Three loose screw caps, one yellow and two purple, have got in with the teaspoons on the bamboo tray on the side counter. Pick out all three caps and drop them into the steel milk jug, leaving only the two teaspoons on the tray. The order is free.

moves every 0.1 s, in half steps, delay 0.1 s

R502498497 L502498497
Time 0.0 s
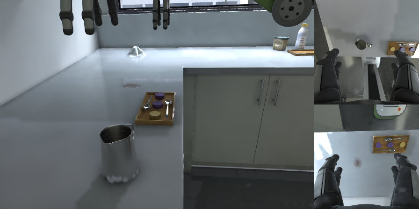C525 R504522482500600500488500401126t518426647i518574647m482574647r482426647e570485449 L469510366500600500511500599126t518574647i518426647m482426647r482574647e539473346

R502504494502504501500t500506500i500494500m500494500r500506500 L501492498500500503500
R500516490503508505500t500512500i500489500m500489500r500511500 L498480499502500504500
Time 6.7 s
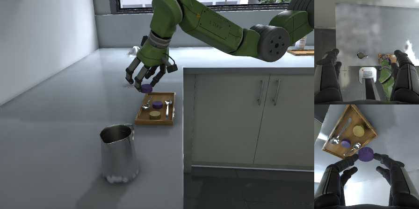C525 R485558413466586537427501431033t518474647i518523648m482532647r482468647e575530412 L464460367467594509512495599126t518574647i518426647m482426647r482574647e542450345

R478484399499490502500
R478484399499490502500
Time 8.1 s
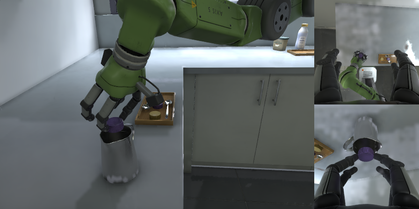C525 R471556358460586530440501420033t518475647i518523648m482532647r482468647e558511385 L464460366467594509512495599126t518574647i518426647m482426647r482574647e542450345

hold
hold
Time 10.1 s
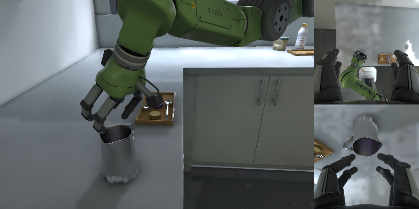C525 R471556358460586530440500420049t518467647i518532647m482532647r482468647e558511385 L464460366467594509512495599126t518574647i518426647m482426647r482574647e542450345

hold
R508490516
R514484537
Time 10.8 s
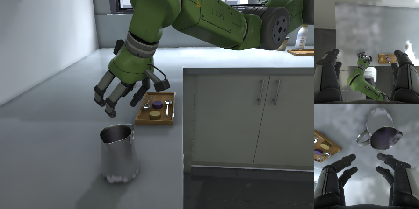C525 R477554375461586532435499424049t518467647i518532647m482532647r482468647e565520395 L464460366467594509512495599126t518574647i518426647m482426647r482574647e542450345

R537514605501518498500
R537518605501518498500
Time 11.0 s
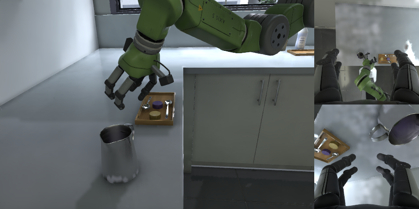C525 R481555386463587534431499428049t518467647i518532647m482532647r482468647e568525401 L464460367467594509512495599126t518574647i518426647m482426647r482574647e542450345

R538524604501520498500
R536530603503520500500
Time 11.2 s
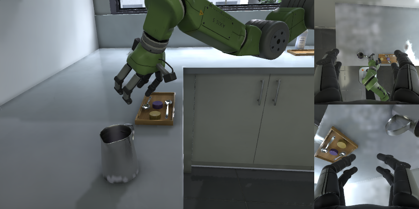C525 R485558398466587536426499433049t518467647i518532647m482532647r482468647e572529407 L464460366467594509512495599126t518574647i518426647m482426647r482574647e542450345

R536538600501518498500
R532544594501518498500
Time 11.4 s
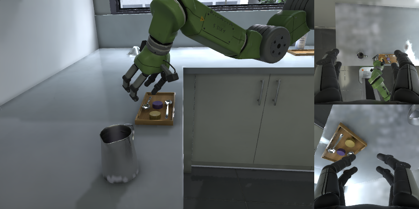C525 R489562409469587539422499438049t518467647i518532647m482532647r482468647e576532412 L464460367467594509512495599126t518574647i518426647m482426647r482574647e542450345

R528550578501516498500
R521552557502512501500
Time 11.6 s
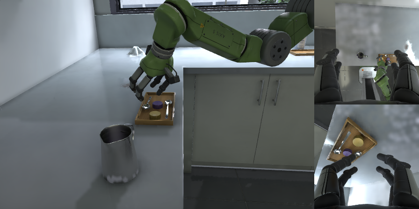C525 R492567418471587540418500442049t518467647i518532647m482532647r482468647e580536415 L464460367467594509512495599126t518574647i518426647m482426647r482574647e542450345

R514544534
R509532515
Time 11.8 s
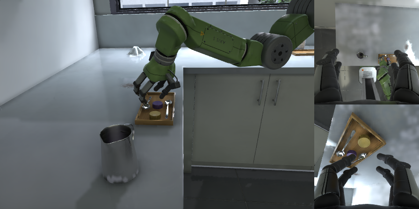C525 R493573422472587541417499445049t518467647i518532647m482532647r482468647e582538417 L464460367467594509512495599126t518574647i518426647m482426647r482574647e542450345

R505520504
R503512500
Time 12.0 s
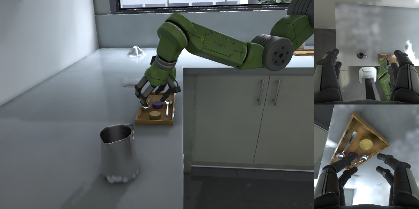C525 R493575423472587542417499445049t518467647i518532647m482532647r482468647e583539418 L464460367467594509512495599126t518574647i518426647m482426647r482574647e542450345

Re497486500
hold
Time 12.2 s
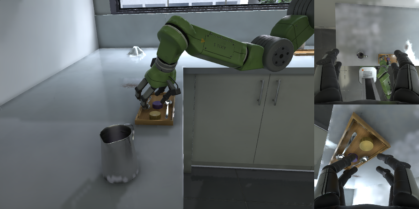C525 R493576422472586542417500445049t518467647i518532647m482532647r482468647e583539418 L464460367467594509512495599126t518574647i518426647m482426647r482574647e542450345

R502498501500500500500
hold
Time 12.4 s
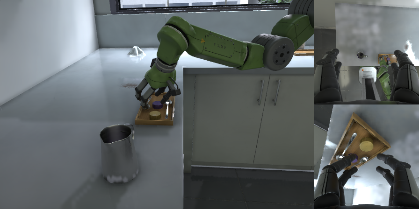C525 R493576423472587542417500445049t518467647i518532647m482532647r482468647e583538418 L464460367467594509512495599126t518574647i518426647m482426647r482574647e542450345

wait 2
R502498497
hold
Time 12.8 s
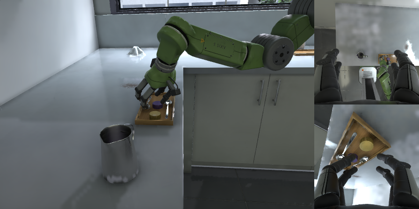C525 R493576423472587542417500445049t518467647i518532647m482532647r482468647e583538418 L464460367467594509512495599126t518574647i518426647m482426647r482574647e542450345

R501498498
hold
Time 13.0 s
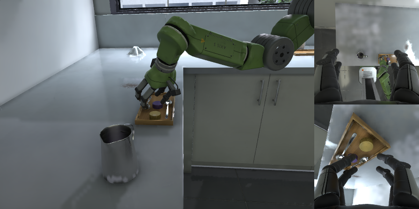C525 R493576422472587542417500445049t518467647i518532647m482532647r482468647e583538418 L464460367467594509512495599126t518574647i518426647m482426647r482574647e542450345

hold
R504514498
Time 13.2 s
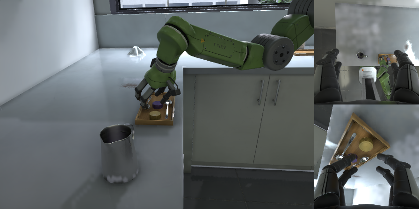C525 R493576422472587542417500445049t518467647i518532647m482532647r482468647e583538417 L464460367467594509512495599126t518574647i518426647m482426647r482574647e542450345

R504530498
R504534498500502500500
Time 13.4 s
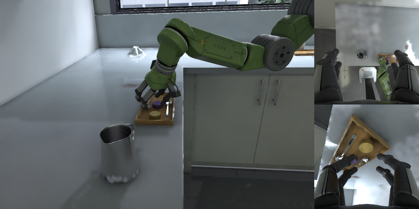C525 R493579422472586542417500445049t518467647i518532647m482532647r482468647e584539418 L464460367467594509512495599126t518574647i518426647m482426647r482574647e542450345

R501530498
R503522500
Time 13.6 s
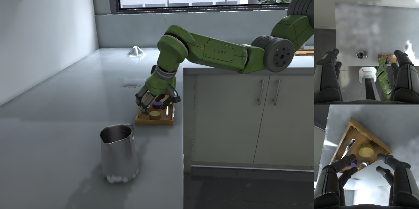C525 R493583422473587542416500446049t518467647i518532647m482532647r482468647e584540417 L464460367467594509512495599126t518574647i518426647m482426647r482574647e542450345

R503512500
R503504500
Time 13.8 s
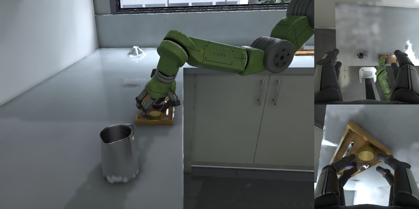C525 R493585422473587542416500446049t518467647i518532647m482532647r482468647e584541418 L464460367467594509512495599126t518574647i518426647m482426647r482574647e542450345

hold
hold
Rt500508500i500490500
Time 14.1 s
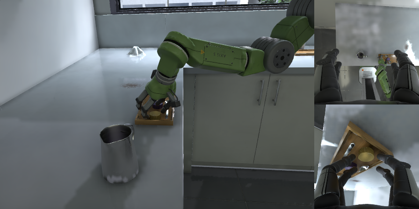C525 R493585422473587542416500445049t518467647i518532647m482532647r482468647e584541418 L464460367467594509512495599126t518574647i518426647m482426647r482574647e542450345

hold
Ri500490500
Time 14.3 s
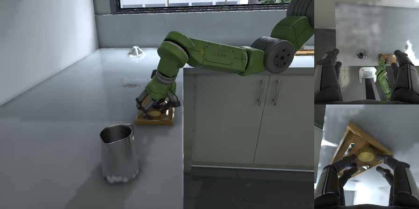C525 R493585422473587542416500445037t518473647i518526647m482532647r482468647e584541418 L464460367467594509512495599126t518574647i518426647m482426647r482574647e542450345

Rt500503500i500491500
Rt500504500i500490500
Rt500507499i500489499
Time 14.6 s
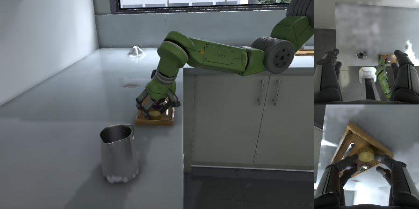C525 R493585422473587542416500445035t518473647i518524648m482532647r482468647e584541418 L464460367467594509512495599126t518574647i518426647m482426647r482574647e542450345

Rt500509498i500487498
Rt500511496i500484495
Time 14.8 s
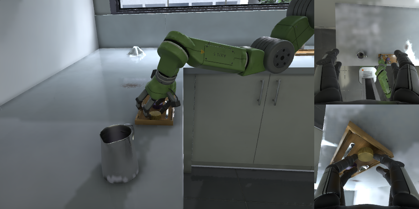C525 R493585422472587542416500445034t518473648i518523649m482532647r482468647e584541418 L464460367467594509512495599126t518574647i518426647m482426647r482574647e542450345

Rt500513496
Rt500514495
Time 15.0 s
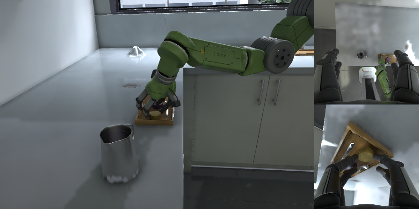C525 R493585422472587542416500445033t518474647i518523649m482532647r482468647e584541418 L464460367467594509512495599126t518574647i518426647m482426647r482574647e542450345

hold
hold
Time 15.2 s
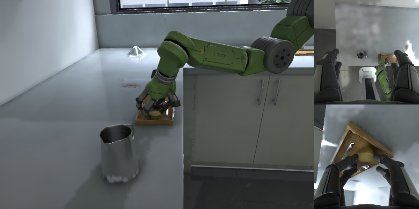C525 R493585422473587542416500445033t518475646i518523649m482532647r482468647e584541418 L464460367467594509512495599126t518574647i518426647m482426647r482574647e542450345

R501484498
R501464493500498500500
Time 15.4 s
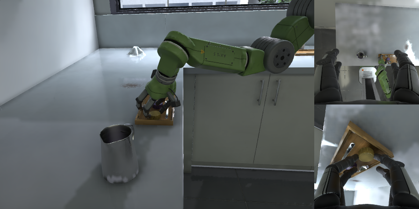C525 R493583422473587542416500445033t518475646i518524649m482532647r482468647e584540418 L464460367467594509512495599126t518574647i518426647m482426647r482574647e542450345

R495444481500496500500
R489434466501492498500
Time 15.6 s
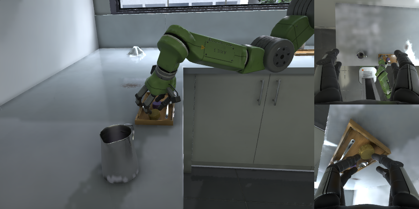C525 R493578420472587541417500444009t518486643i518511645m482532647r482468647e583539417 L464460367467594509512495599126t518574647i518426647m482426647r482574647e542450345

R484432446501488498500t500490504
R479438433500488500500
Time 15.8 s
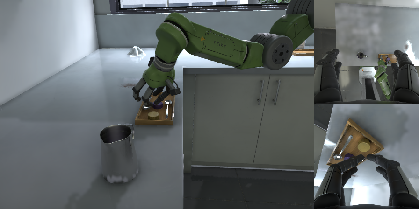C525 R491570414470586540420500440007t518485644i518507644m482532647r482468647e580536414 L464460367467594509512495599126t518574647i518426647m482426647r482574647e542450345

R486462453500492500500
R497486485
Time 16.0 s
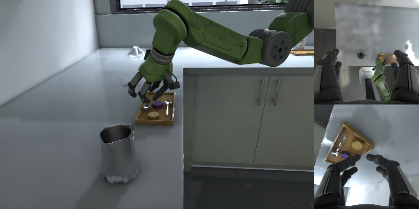C525 R489566408469586540422500438015t518477647i518507644m482532647r482468647e577533412 L464460366467594509512495599126t518574647i518426647m482426647r482574647e542450345

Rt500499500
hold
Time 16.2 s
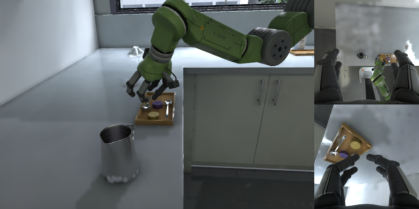C525 R489565408469586540422501438015t518476647i518507644m482532647r482468647e577533411 L464460366467594509512495599126t518574647i518426647m482426647r482574647e542450345

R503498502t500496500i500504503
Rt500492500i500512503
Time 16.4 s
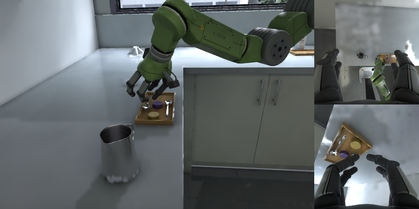C525 R489565408469587539422500438017t518475647i518508644m482532647r482468647e577533411 L464460367467594509512495599126t518574647i518426647m482426647r482574647e542450345

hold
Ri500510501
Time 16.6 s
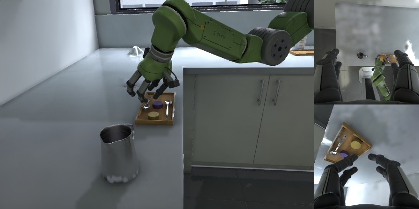C525 R489565408469587539422500438031t518469647i518516646m482532647r482468647e577533411 L464460367467594509512495599126t518574647i518426647m482426647r482574647e542450345

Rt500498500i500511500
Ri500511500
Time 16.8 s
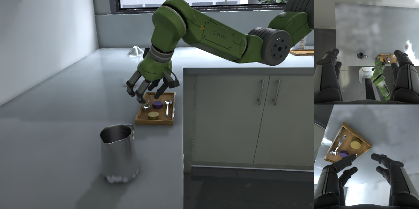C525 R489565408469587539422500438037t518468647i518521647m482532647r482468647e577533411 L464460366467594509512495599126t518574647i518426647m482426647r482574647e542450345

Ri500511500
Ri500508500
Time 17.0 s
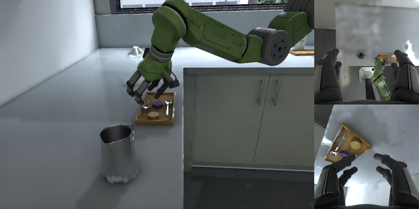C525 R489565408469587539422500438045t518467647i518528647m482532647r482468647e577533411 L464460367467594509512495599126t518574647i518426647m482426647r482574647e542450345

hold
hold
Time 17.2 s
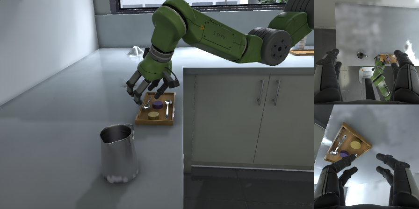C525 R489565408469587539422500438049t518467647i518532647m482532647r482468647e577533411 L464460367467594509512495599126t518574647i518426647m482426647r482574647e542450345

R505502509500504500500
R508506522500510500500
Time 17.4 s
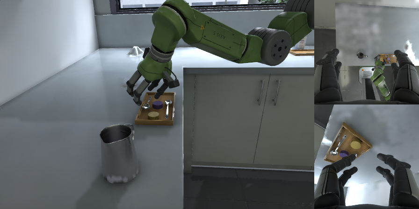C525 R489566409470587540421500439050t518467647i518533647m482532647r482468647e577533412 L464460366467594509512495599126t518574647i518426647m482426647r482574647e542450345

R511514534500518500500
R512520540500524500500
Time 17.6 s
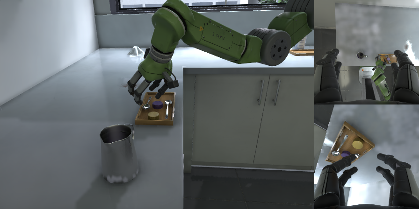C525 R490567412472587542417501444050t518467647i518533647m482532647r482468647e577534413 L464460366467594509512495599126t518574647i518426647m482426647r482574647e542450345

R513524538500524500500
R511522531499522502500
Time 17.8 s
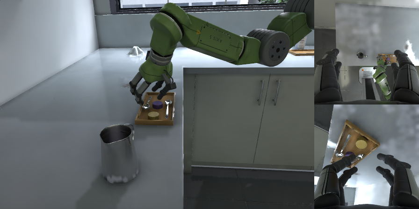C525 R491570417476587544413500452050t518467647i518533647m482532647r482468647e577534414 L464460367467594509512495599126t518574647i518426647m482426647r482574647e542450345

R509520525499518502500
R506516515502512501500
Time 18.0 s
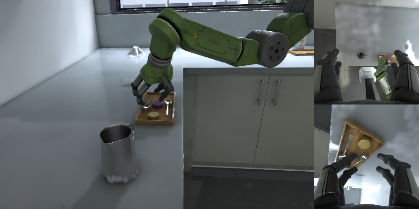C525 R492572420479587545409500458050t518467647i518533647m482532647r482468647e577535415 L464460367467594509512495599126t518574647i518426647m482426647r482574647e542450345

R505512507
R503506502
